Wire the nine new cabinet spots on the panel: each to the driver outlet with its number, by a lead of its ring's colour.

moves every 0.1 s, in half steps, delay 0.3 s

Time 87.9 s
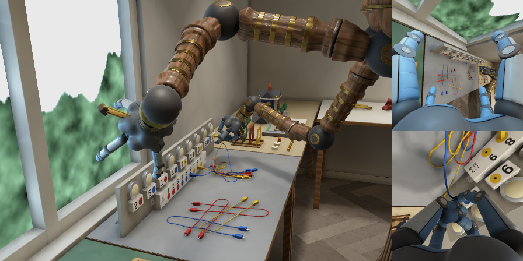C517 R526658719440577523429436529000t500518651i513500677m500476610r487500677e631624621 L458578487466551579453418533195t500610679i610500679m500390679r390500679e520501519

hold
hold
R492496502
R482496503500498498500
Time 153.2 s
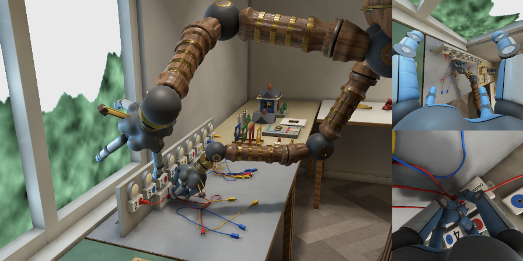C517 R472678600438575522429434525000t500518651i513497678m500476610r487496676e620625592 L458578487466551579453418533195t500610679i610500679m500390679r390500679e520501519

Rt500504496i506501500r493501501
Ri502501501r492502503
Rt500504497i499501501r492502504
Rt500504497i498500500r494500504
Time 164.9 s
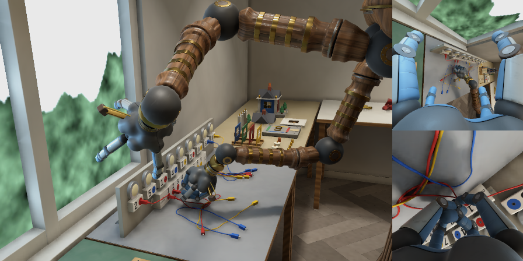C517 R483678593440576524429436529000t500518653i505501671m500476610r491499673e629628590 L458578487466551579453418533195t500610679i610500679m500390679r390500679e520501519

hold
Ri515499507r488501505
hold
Ri503500501
hold
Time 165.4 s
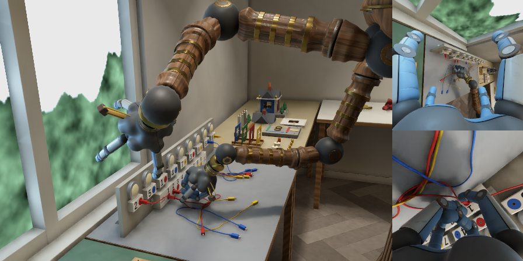C517 R483678594440577524429436529000t500519650i517500677m500476610r481500677e629628590 L458578487466551579453418533195t500610679i610500679m500390679r390500679e520501519

Rt500504497
hold
Rt500504497
Rt500504497
hold
Rt500505493
hold
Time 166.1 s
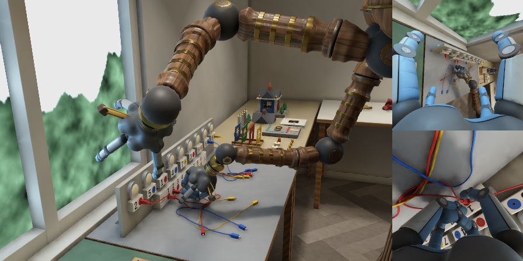C517 R483678594440576524429436529000t500518653i522500679m500476610r478500679e629628590 L458578487466551579453418533195t500610679i610500679m500390679r390500679e520501519

R496500506
R484502513
R469502523
R459502529t500504496
R459502527
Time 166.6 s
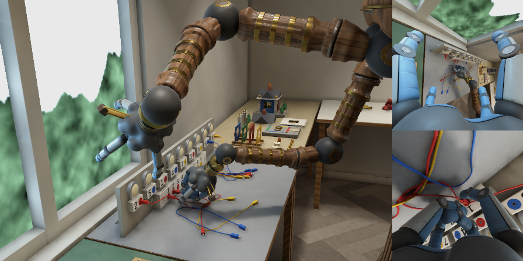C517 R482678594440577524429436528000t500519650i522500679m500476610r478500679e628628590 L458578487466551579453418533195t500610679i610500679m500390679r390500679e520501519

R469500517t500504497
R484498509500498500500t500504497
Rt500504498r496503502
R498500504r493505503
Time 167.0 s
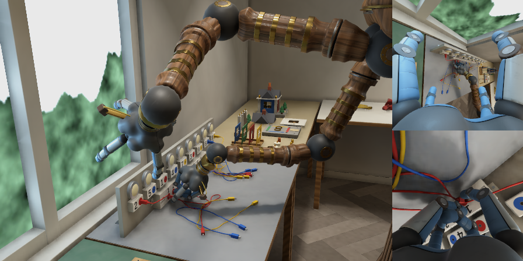C517 R473679599440577524429436529000t500518651i522500679m500476610r478500679e620625592 L458579487466551579453418533195t500610679i610500679m500390679r390500679e520501519

Rr491504504
R502500500t500505493r490502504
Ri486500495r497498502
Ri485500493r512496496
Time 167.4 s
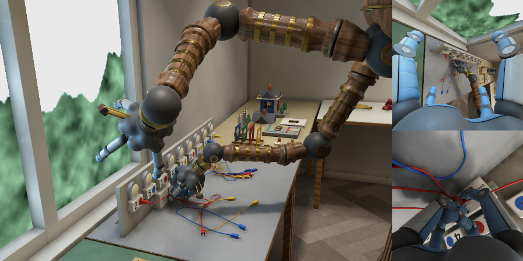C517 R471679600440577524429436528000t500518653i522500679m500476610r479502678e617623592 L458578487466551579453418533195t500610679i610500679m500390679r390500679e520501519

R504500502498500500500i485500493r515496494
Ri485500492
Ri484500491
Rr510498496
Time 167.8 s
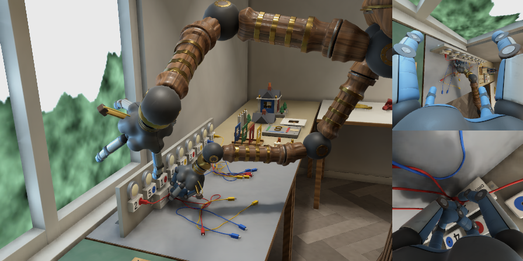C517 R471679600440577524429436528000t500519650i513500675m500476610r478503679e617623592 L458578487466551579453418533195t500610679i610500679m500390679r390500679e520501519

Rt500504497r510498495
Ri486500491r511498495
Rt500504497
Rt500504498
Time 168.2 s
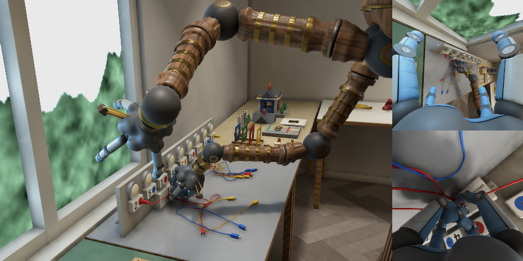C517 R471679600440577523429436528000t500518651i511500675m500476610r482502679e617623592 L458578487466551579453418533195t500610679i610500679m500390679r390500679e520501519

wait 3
R506500500
R510500498
R514498496
R518498497
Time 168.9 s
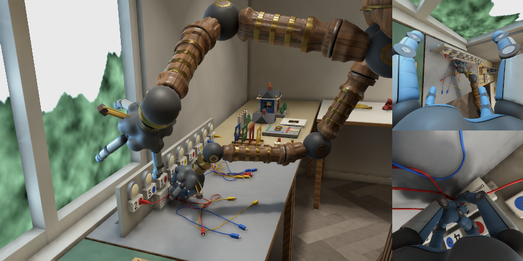C517 R471679600440577523429436528000t500517654i511500675m500477610r482502679e617623592 L458578487466551579453418533195t500610679i610500679m500390679r390500679e520501519

R518498495
R518500495
R518500495
R516500497
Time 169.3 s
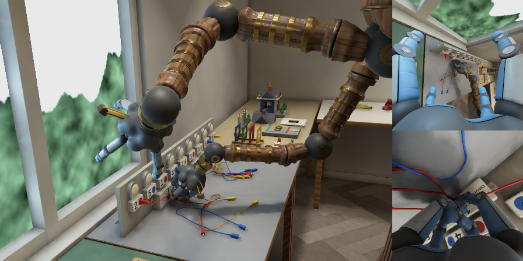C517 R472679600440577523429436528000t500518654i510503675m500476610r482502679e619624592 L458579487466551579453418533195t500610679i610500679m500390679r390500679e520501519

hold
R504500500
Rt500505492i492499494r505500498
Ri492499495
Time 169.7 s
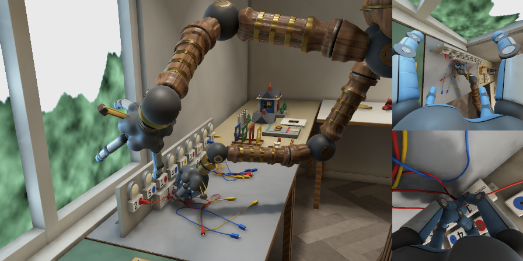C517 R475679599440577523429436528000t500517655i508502673m500477610r483501679e622625592 L458578487466551579453418533195t500610679i610500679m500390679r390500679e520501519

Ri512500504r491500501
Ri509500501
Rt500504496i509500501
Ri511500502r492500500
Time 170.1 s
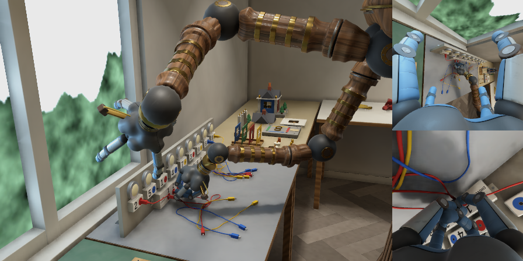C517 R476679598440577523429436528000t500518652i506502672m500476610r487500677e622626591 L458578487466551579453418533195t500610679i610500679m500390679r390500679e520501519

Rt500504497i511499505r497500501
Rt500504497i507499505r499500501
Rt500504498
hold
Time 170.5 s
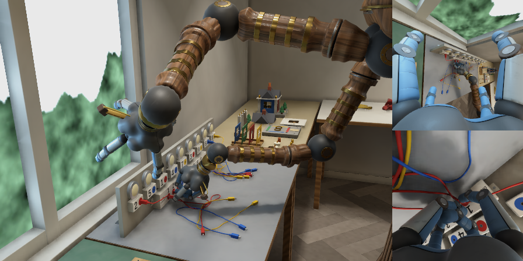C517 R475680599440577523429436528000t500518651i516502673m500476610r478500677e622625592 L458579487466551579453418533195t500610679i610500679m500390679r390500679e520501519

Ri499499501
Rt500505493
Rt500505492
Rt500505493
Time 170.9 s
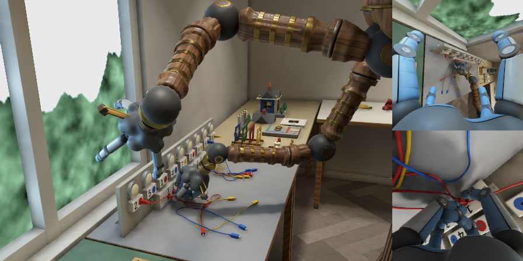C517 R475679598440577523429436528000t500518653i523501678m500476610r477500678e622625591 L458578487466551579453418533195t500610679i610500679m500390679r390500679e520501519

hold
R502498502500500502500
R500500504504500506500t500504496
R496504506506500512500t500504497
R492506508507500520500
R490506510509502522500t500504497
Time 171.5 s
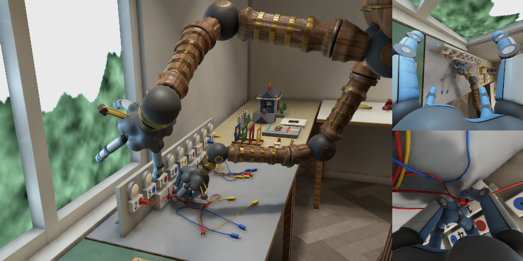C517 R475679599440577523429436528000t500519650i523500679m500476610r477500678e622626591 L458578487466551579453418533195t500610679i610500679m500390679r390500679e520501519

R488504510507500516500t500504497r500500501
R484502511t500504498r497502503
R484496513t500504497r493504505
R484492511t500505493r490509506
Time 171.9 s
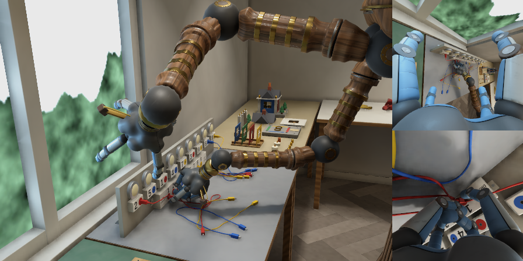C517 R473680600431567528438426525000t500518652i523500679m500476610r480499677e626627591 L458578487466551579453418533195t500610679i610500679m500390679r390500679e520501519

R486488512r485515506
R488484512t500505493r481515506
R494484510r486511503
R498478506500498502500r489509502
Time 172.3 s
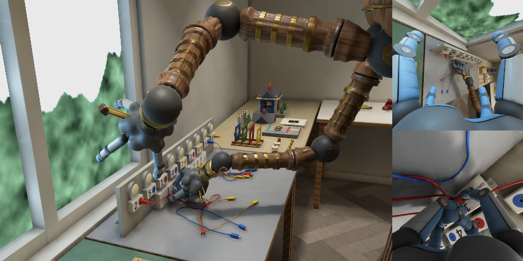C517 R471679600430565529440424524000t500518653i523500679m500477610r482494678e625627591 L458578487466551579453418533195t500610679i610500679m500390679r390500679e520501519

R498478506t500504496r492509501
R496480506r497509500
Rt500504497r503509499
Rt500504497r508509498
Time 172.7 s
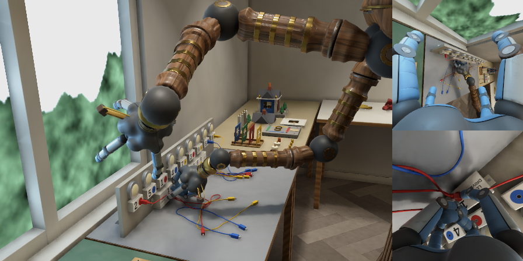C517 R470677601430565529439424524000t500519650i523500679m500476610r474500680e624626591 L458579487466551579453418533195t500610679i610500679m500390679r390500679e520501519

Rt500504497r511509498
Rt500504498r510509499
R498494502t500504497r509508499
R506490496t500505493r504507499
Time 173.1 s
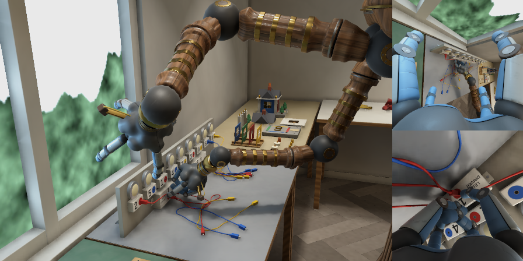C517 R470675602430565529440424524000t500518652i523499679m500476610r473500680e624626591 L458578487466551579453418533195t500610679i610500679m500390679r390500679e520501519

R518486489498500502500r499506500
R537480475494506500500t500505493r490499501
R545478463488512498500r492494501
R527480463478524497500r496494501
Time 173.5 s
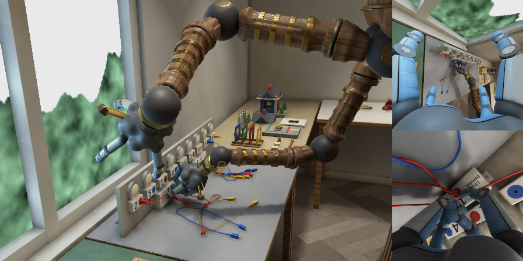C517 R471674601429565529440424524000t500518653i523499679m500477610r485505678e625627591 L458578487466551579453418533195t500610679i610500679m500390679r390500679e520501519

R501486468466534497500t500504496
R489490472460538499500
R487492472460536501500t500504497r500499500
R489490474462534505500t500504497
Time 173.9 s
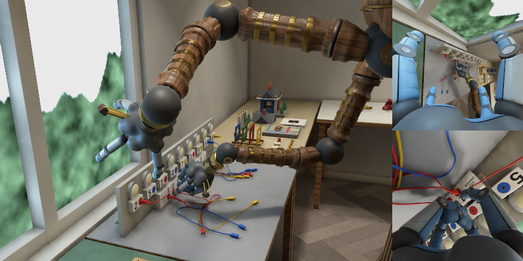C517 R478670594433568529442427537000t500519650i523500679m500476610r477502679e629628589 L458578487466551579453418533195t500610679i610500679m500390679r390500679e520501519

R491488474464532507500t500504498
R493490474464532511500
R493492474465530515500
R493492474467528519500t500505493
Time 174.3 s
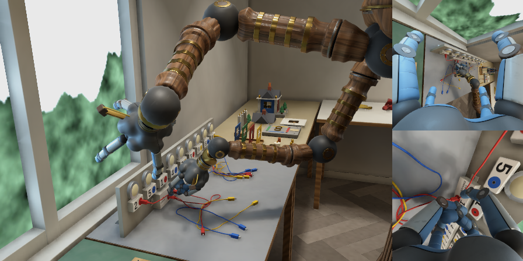C517 R475668588440576525458443571000t500518652i523500679m500476610r478500679e621625586 L458579487466551579453418533195t500610679i610500679m500390679r390500679e520501519

R493494472469528521500
R493494474473526523500t500505493
R493494472475524527500
R493494472477524529500
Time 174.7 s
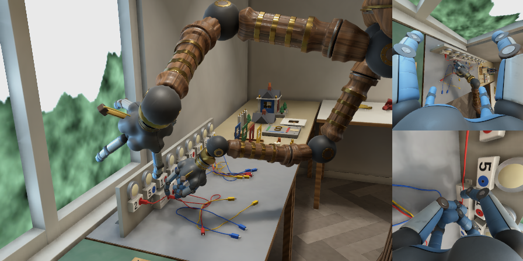C517 R473667581437575519483463591000t500518653i523500679m500477610r478500679e620624584 L458578487466551579453418533195t500610679i610500679m500390679r390500679e520501519

R495496472481524529500t500504496
R495498472485524532500
R493496470489524534500t500504497
R493494468493522534500t500504497
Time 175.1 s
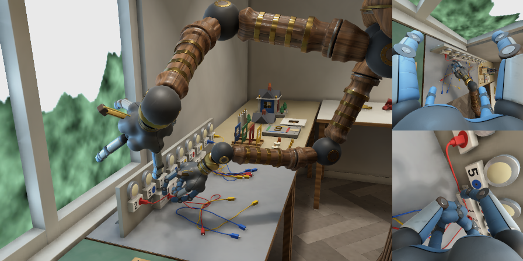C517 R470666576428568518505479598000t500519650i523500679m500476610r478500679e624626582 L458578487466551579453418533195t500610679i610500679m500390679r390500679e520501519

R493496470497520532500t500504498
R495496476499516526500
R497496484499510520500
R498498494t500505493
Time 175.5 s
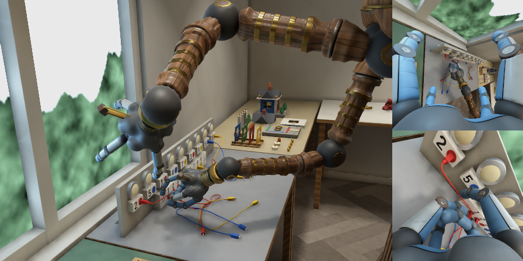C517 R468665569417549527528495596000t500518652i523500679m500476610r478500679e627627578 L458578487466551579453418533195t500610679i610500679m500390679r390500679e520501519

R500500500
R500500502t500505493
R500500502
hold
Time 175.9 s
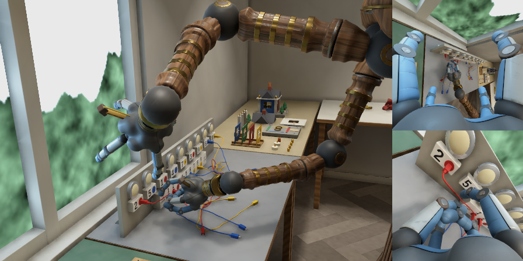C517 R466664565413537533536500593000t500518654i523500679m500477610r478500679e626626575 L458579487466551579453418533195t500610679i610500679m500390679r390500679e520501519

Rt500504496
hold
Rt500504497
R502498502t500504497
